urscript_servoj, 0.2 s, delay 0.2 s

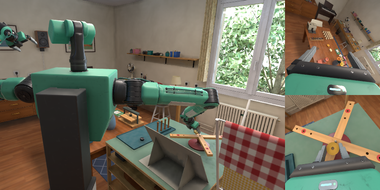R joints 68 79 -104 87 -144 50 102, 525 -719 136, 32 -54 -77, -86 -50 -1, 43. L joints 17 86 39 117 -96 84 52, 467 514 747, 90 0 -44, 19 -89 41, 110. Torso joints 798. Base. Camera -721 -315 786, 96 3 -29, 4 -100 3
servoj([1.1846, 1.3738, -1.8194, 1.5240, -2.5061, 0.8809, 1.7842]) # right
rq_move(155) # right
servoj([0.3041, 1.4987, 0.6726, 2.0430, -1.6780, 1.4607, 0.9003]) # left
rq_move(0) # left
set_torso([0.798])
set_base([0.000, 0.000, 0.0000])

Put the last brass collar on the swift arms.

servoj([1.1860, 1.3688, -1.8291, 1.4758, -2.4878, 0.8413, 1.7589]) # right
rq_move(178) # right
servoj([0.3035, 1.4881, 0.6743, 2.0491, -1.6848, 1.4652, 0.8993]) # left
set_torso([0.802])
set_base([0.000, 0.000, -0.0002])
